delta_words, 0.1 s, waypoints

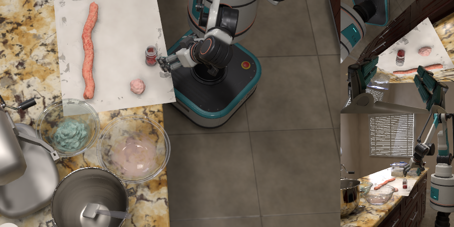R 70 1385 860, -42 78 46, -74 0 -68, 105. Camera 1537, 4 91 42, 100 -4 0

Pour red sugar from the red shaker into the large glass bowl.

R down 15 away 5 tipaway 4 ccw 7 tipleft 4 close 3
